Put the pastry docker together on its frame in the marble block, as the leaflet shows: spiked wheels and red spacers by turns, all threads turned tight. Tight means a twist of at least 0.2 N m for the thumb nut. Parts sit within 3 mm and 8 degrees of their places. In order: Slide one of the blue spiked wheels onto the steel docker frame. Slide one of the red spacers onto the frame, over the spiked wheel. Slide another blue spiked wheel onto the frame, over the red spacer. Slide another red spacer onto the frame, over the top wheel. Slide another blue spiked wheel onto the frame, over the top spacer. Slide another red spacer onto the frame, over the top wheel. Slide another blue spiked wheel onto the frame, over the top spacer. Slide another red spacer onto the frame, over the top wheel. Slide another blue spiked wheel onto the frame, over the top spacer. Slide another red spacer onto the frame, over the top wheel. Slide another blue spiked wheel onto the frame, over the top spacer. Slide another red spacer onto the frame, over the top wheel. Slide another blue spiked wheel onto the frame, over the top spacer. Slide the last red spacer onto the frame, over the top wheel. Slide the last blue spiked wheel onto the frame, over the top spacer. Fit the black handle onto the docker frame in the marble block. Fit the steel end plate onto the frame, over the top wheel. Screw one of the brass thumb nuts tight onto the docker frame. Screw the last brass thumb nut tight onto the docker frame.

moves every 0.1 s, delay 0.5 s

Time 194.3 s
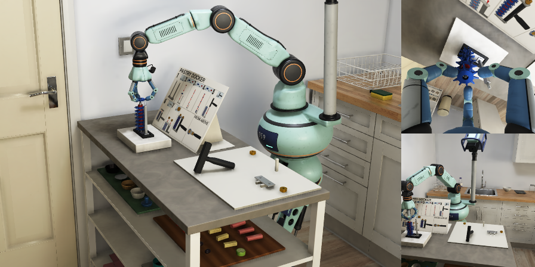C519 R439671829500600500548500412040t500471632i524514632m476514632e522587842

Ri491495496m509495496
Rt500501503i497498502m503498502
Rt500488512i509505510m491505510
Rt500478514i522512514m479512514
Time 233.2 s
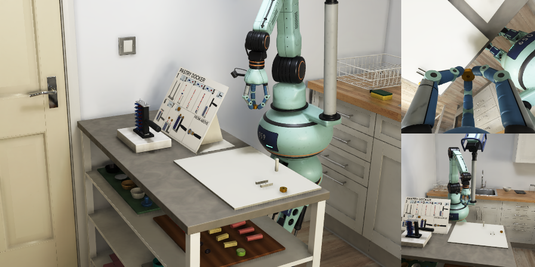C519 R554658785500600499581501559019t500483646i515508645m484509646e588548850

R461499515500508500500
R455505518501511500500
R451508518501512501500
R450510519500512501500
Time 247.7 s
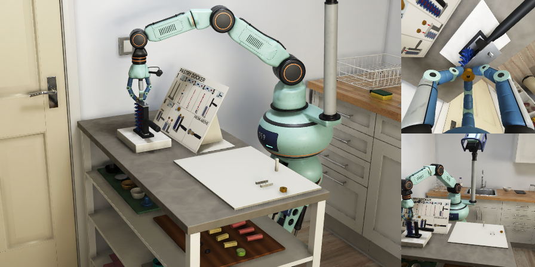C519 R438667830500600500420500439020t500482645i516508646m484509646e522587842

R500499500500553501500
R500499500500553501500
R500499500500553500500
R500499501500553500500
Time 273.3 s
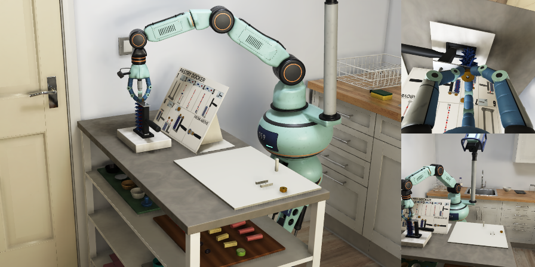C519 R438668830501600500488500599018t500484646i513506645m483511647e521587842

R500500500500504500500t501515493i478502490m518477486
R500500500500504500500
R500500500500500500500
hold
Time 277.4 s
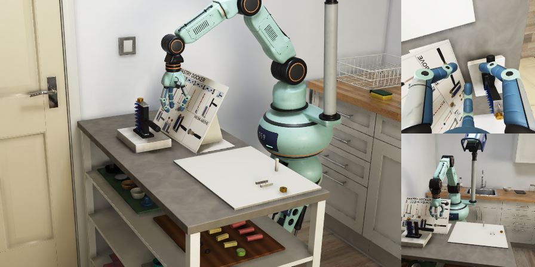C519 R476667793500600501402500518048t500468647i527516647m472516647e545568829

R527508473500463499500
R526508473500463500500
R526508473499462500500
R527508474499463499500
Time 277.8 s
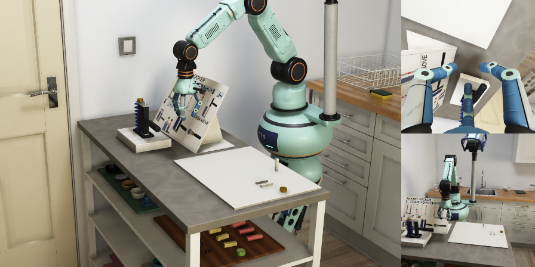C519 R488671781500600501408500462048t500468647i527516647m472516647e550567825

R527509474500463499500
R526509474500463500500
R526509473500462500500
R527508473500462499500
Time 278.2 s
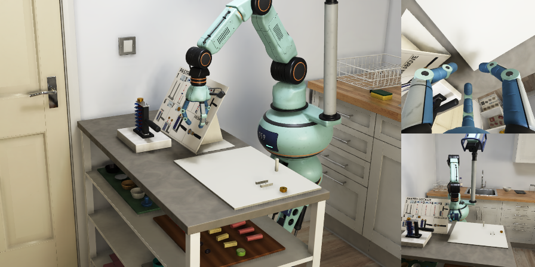C519 R500674769499600501444500417048t500468647i527516647m472516647e554566820

R526508473499463499500
R526508474499464499500
R527508473500462500500
R527508473500462500500
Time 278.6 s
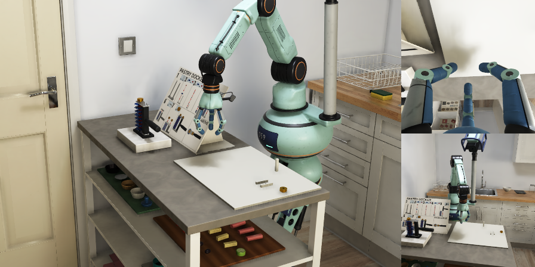C519 R512678758499600501498501400048t500468647i527516647m472516647e558567814

R527509473499462499500
R526509474499463499500
R527509474500463500500
R526508473500463500500
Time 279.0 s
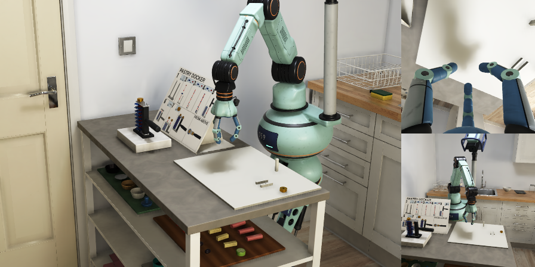C519 R524682746500600500552500415048t500468647i527516647m472516647e561569808

R526508474500463500500
R526508474499463500500
R527508474499463499500
R527509473500463499500
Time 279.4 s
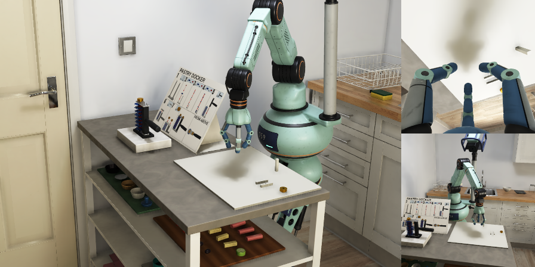C519 R536686735500600500591500457048t500468647i527516647m472516647e565573800

R527509472500463500500
R530511469499465500500
R534512466499469500500
R534516467499478500500
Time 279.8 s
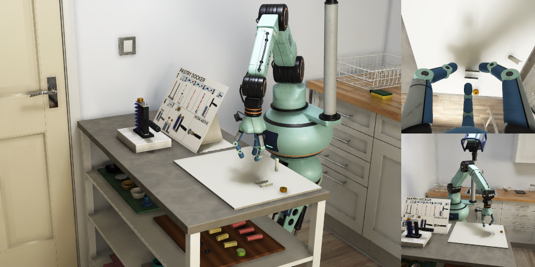C519 R548689723500600500599500514048t500468647i527516647m472516647e569578793

R531519469499488500500
R522519478
R512516489
R504511496
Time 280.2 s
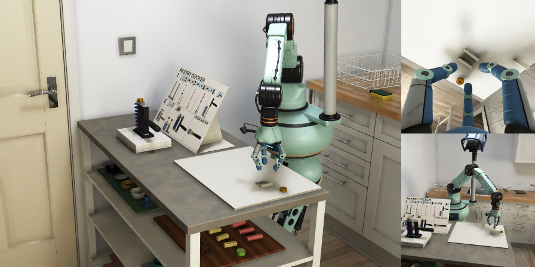C519 R561694710500600500578500563048t500468647i527516647m472516647e575585784

R501505498
R500502500500500499500
R500500500
R500500500500500500500
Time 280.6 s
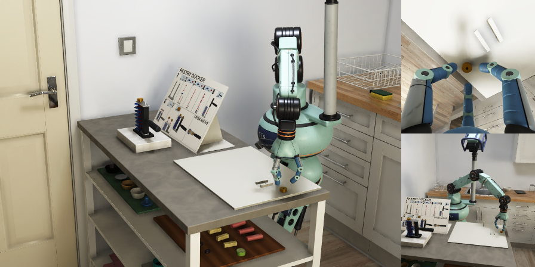C519 R573702699499600500566500575048t500468647i527516647m472516647e581596775

hold
hold
R499502500t500503500i498499500m502499500
R499505500t500506500i496497500m505497500
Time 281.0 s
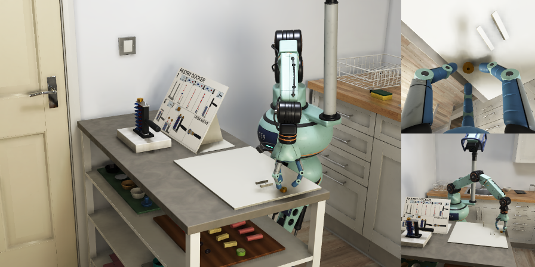C519 R574704698500600500566500575048t500468647i527516647m472516647e582599774

R499507500i496497500
R499507500t500502499i498499499m502499499
R500506501t500507498i491495497m509495497
R500506501t500501500i498499500m501499500
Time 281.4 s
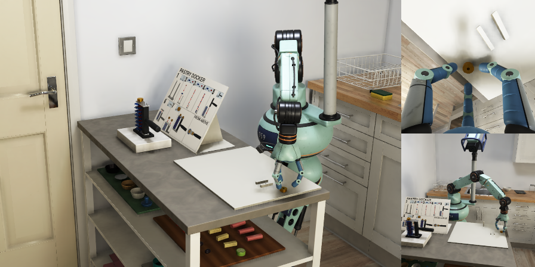C519 R574704698500600500566500575048t500468647i527516647m472516647e582599774

R500507500
R500506500
R500503500
hold
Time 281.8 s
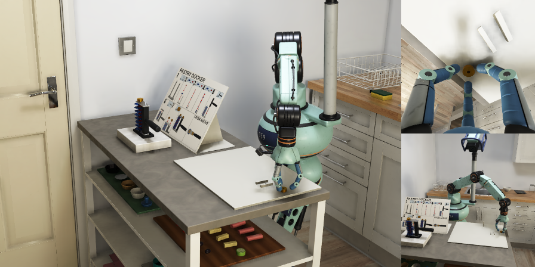C519 R573707698500600500566500575038t500474646i524513646m477513646e581600773

hold
Rt500505500i496498500m504498500
hold
Rt500505500m504498500
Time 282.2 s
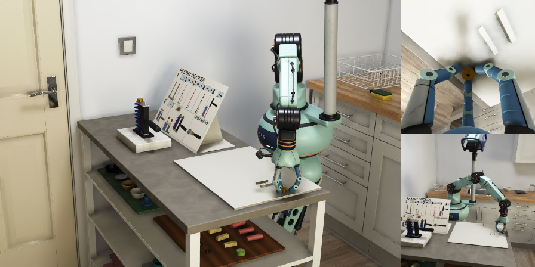C519 R574709698500600500566500575034t500475647i521512646m478512646e581602772

Rt500505500i496498500m504498500
Rt500501500i499499500m501499500
Rt500505498i494496497m506496497
Rt500507496i490494495m509495495
Rt500504498i494497498m506497498
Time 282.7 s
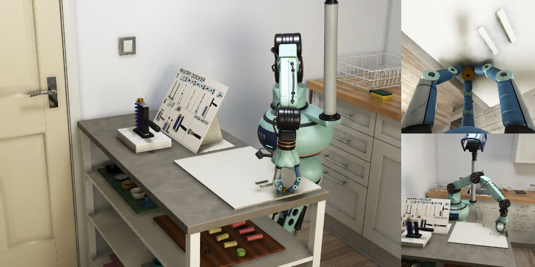C519 R574709698500600500566500575027t500479647i519511646m481511647e581602772

R499495501t500505498i494497498m506497498
R496487503t500506498i493496497m507496497
R491480508i492495496m508496496
R484478516500501500500t500506497i491494495
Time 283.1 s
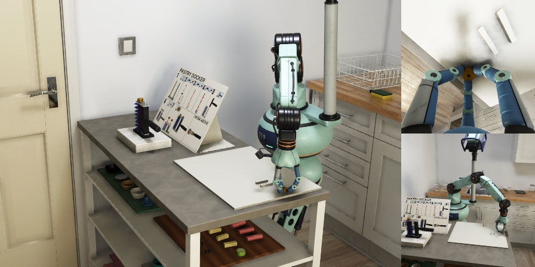C519 R574709698500600500566500575022t500482646i517510646m483509646e581602772

R475478524500502500500m509496496
R468481530500504500500t500507497
R464484534501506500500i490494495m510495495
R462486535501508500500
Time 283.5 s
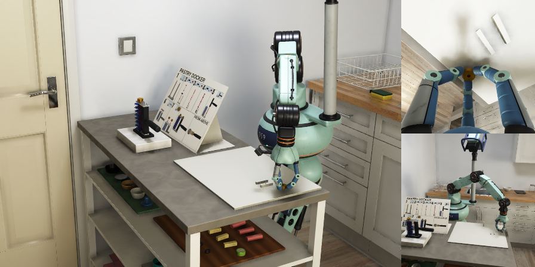C519 R572706699500600500566500575021t500482646i516510646m484509646e581600773

R461487537501510500500t500509496i489494494m511494494
R462488537501510500500i488493494
R463488536501509500500
R462488536501510500500
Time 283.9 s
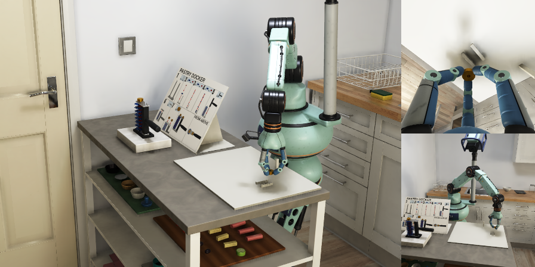C519 R560697710500600499570501572020t500482646i516509646m484509646e576589781

R462488536500510501500
R461488536500510501500
R462488536501510500500
R462488536501510500500
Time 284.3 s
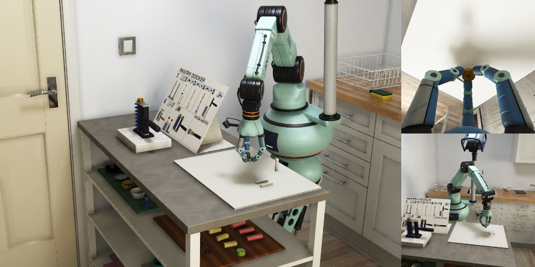C519 R543691726500600500579500561020t500483646i516509646m484508645e568579792

R462488536501509500500
R462488536501509500500
R462488535501510501500
R462488536500510501500
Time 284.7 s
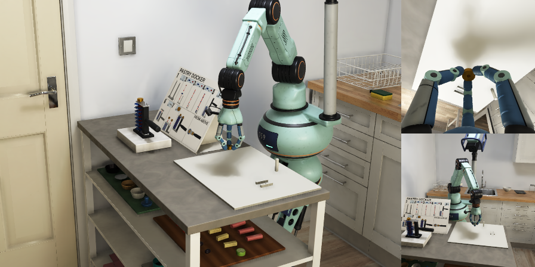C519 R526686742500600499588500548020t500483646i516509646m484508645e562573802

R462487536500510500500
R462488536501510500500
R461488536501510500500
R462489535500509501500
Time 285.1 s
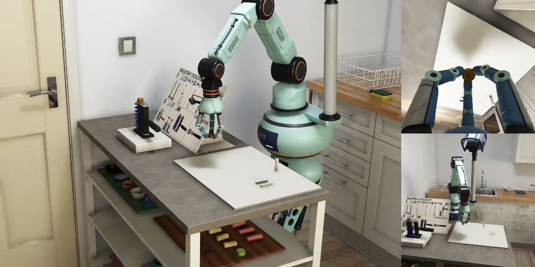C519 R509681758501600500594500535020t500483646i516509646m484508645e556570811

R462489536501509501500
R463488536501510500500
R462488536500510500500
R462488536500510500500
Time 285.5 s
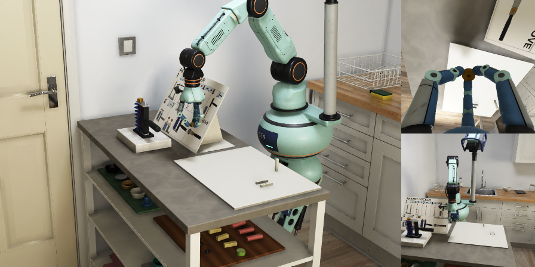C519 R491675773501600500598500520020t500483646i516509646m484508645e550569819

R463489536501509500500
R461488537501508501500
R463489535501506501500
R465489533500504500500
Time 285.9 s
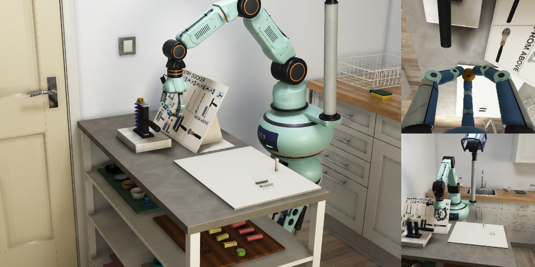C519 R474670789501600500600500505020t500483646i516509646m484508645e544570826

R471491527500502500500
R481495518
R490497509
R496498504
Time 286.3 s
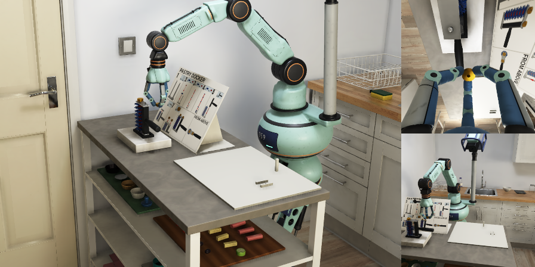C519 R457664805500600500600500492020t500483646i516509646m484508645e536574832

hold
R499500500
hold
hold
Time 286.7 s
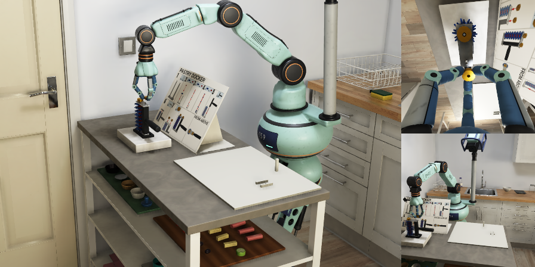C519 R446661815501600500599499489020t500483646i516509646m484508645e528580836

hold
hold
hold
hold
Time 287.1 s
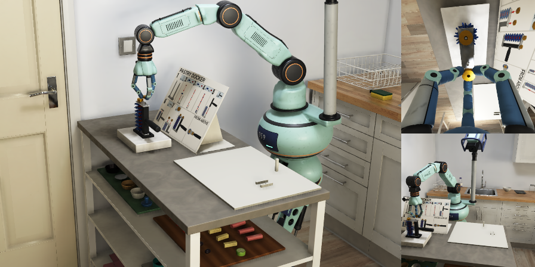C519 R445661816500600500599500489020t500483646i516509646m484508645e528581836

R499501502
R497503505i488492493m511496495
R497506505
R498508503
R500507501
R500506500
R500506500
R500506500
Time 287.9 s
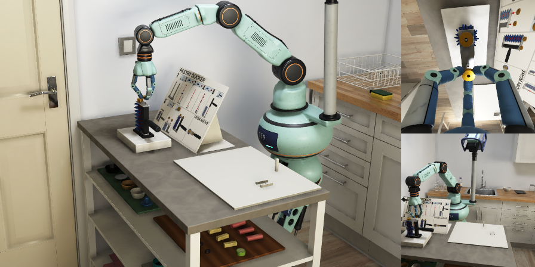C519 R445662817500600500599500489020t500483646i516509646m484508645e527582837

R500505500i487494494m510494496
R500503500
R500502500
hold
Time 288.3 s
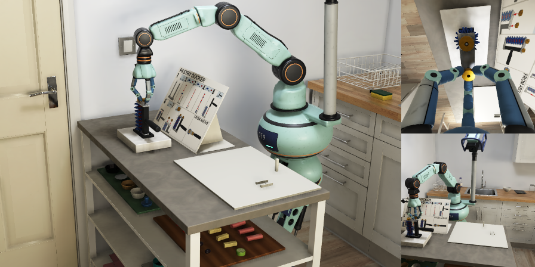C519 R444665817500600500599500489020t500483646i516508646m485509645e526583837

hold
hold
hold
R500501499500509500500
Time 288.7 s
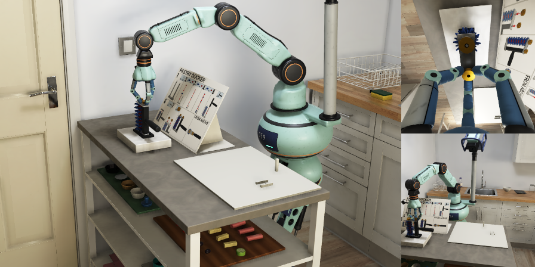C519 R444667817500600500599500489020t500482646i516509646m484509646e526583837

R500501499500519500500
R500500499500533500500
R500501500500545500500
R500501500500551500500
R500500499500553500500
R500501499500553500500
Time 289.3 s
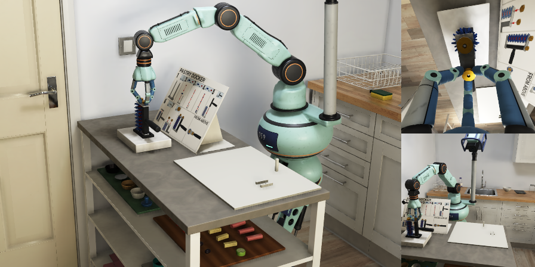C519 R444667817500600500598500480020t500482646i516509646m485509646e526583837

R500501499500551500500
R500501499500551500500m510493495
R500501499500551500500
R500501500500552500500
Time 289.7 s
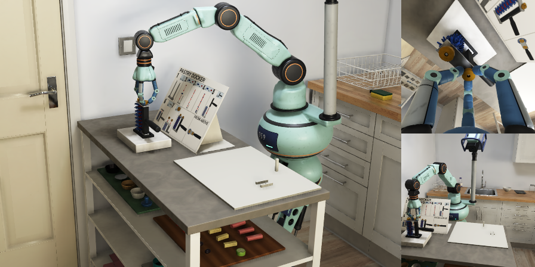C519 R444667818500600500564500423020t500482646i516508646m485509646e526583837

R500501500500552500500
R499501499500551500500i487495494
R499501499500552500500
R500501499500552500500
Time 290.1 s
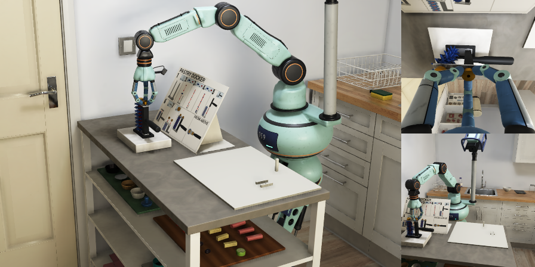C519 R444667817500600500490500400020t500482646i516508646m485509646e526583837

R500501500500552500500
R500501500500551500500
R500501500500552500500
R499501500500552500500
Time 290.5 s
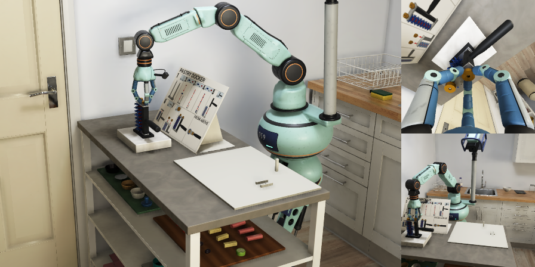C519 R444667817500600500423500437020t500482646i516509646m484508646e526583837

R499500500500553500500
R499501500500552500500
R500501500500551500500
R500501500500552501500
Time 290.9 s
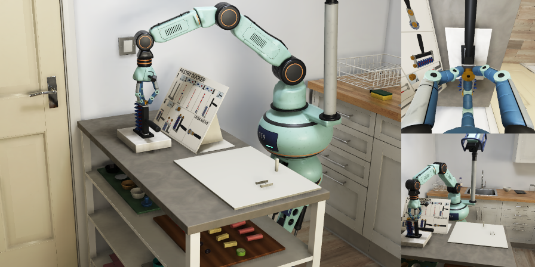C519 R444667817500600500401500510020t500482646i515509646m484508646e526583837

R500501500500552501500
R500500500500551500500
R499500500500551500500
R499501500500552500500
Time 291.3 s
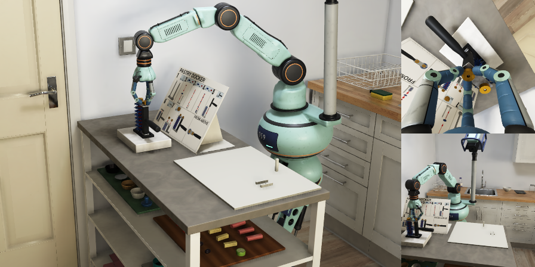C519 R444667817500600500438500578020t500482646i515509646m484508646e526583837

R500501500500551500500
R500500500500551500500
R500500500500548500500
R500501500500530500500m511494494
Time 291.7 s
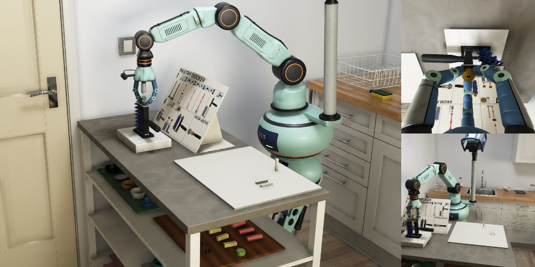C519 R444667817500600500512500599020t500482646i515509646m484508646e526583837

R500501500500510500500
hold
hold
R500500499500497500500t500505498i494497497m506497497
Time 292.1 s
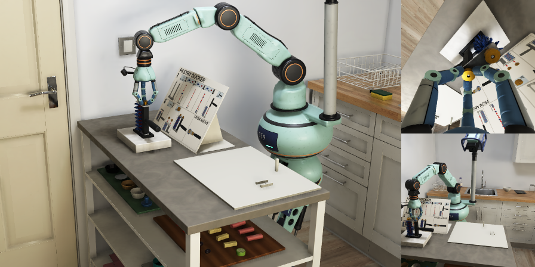C519 R444667817500600500578500562020t500482646i515509646m484508646e526583837

R500500499500491500500t500499500i499500500m501500500
R500500500500474500500t500498500i502501500m498501500
R500500500500456500500t500496500i503501500m497502500
R500500500500449500500
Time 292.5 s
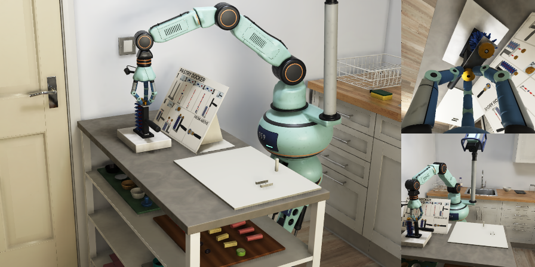C519 R444667817500600500588500547020t500482646i515509646m484508646e526583837

R500500500500447500500
R500500500500447500500
R500500500500446500500t500499500m499501500
R500500500500447500500i501501500
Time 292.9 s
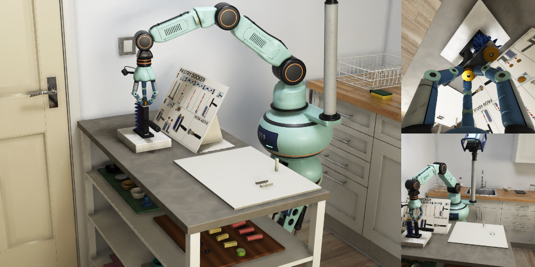C519 R444667817500600500571500570023t500481646i517511646m482508646e526583837

R500500500500447500500t500499501
R500500500500446500500m499501501
R500500500500447500500i501500501
R500500500500447500500
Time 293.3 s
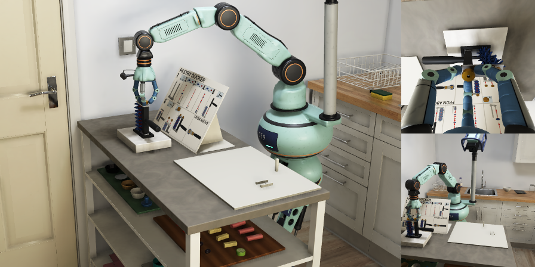C519 R444667817500600500498500600028t500478646i519511646m481510646e526583837

R500500500500447499500
R500500500500446499500
R499500500500446500500t500499500
R500500500500448500500
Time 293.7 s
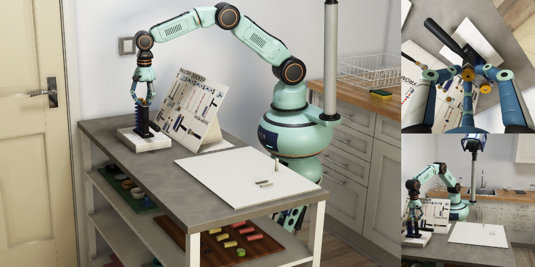C519 R444667817500600500426499567030t500477647i520512646m480511646e526583837

R500500500500447499500
R500500500500447499500
R500500500500447500500
R500500500500447500500
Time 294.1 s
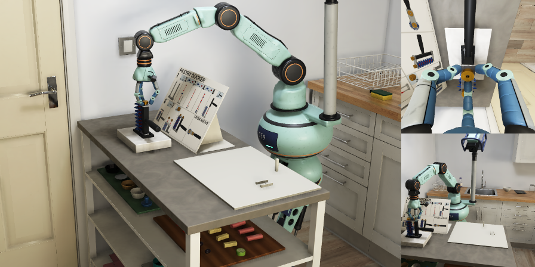C519 R444667817500600500400500491031t500477647i520512647m479512647e526583837

R500500500500447500500
R500500500500446500500
R500500500500447500500
R500500500500447500500
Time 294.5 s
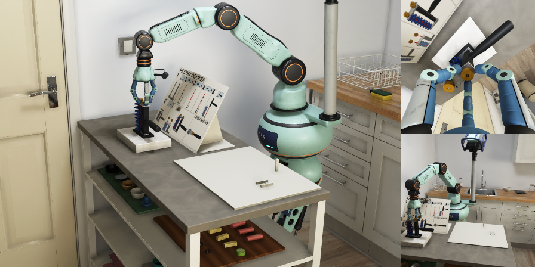C519 R444667817500600500437500422032t500476647i520512647m479512647e526583837

R500500500500447500500
R500500500500447500500
R500500500500447500500
R500500500500447500500
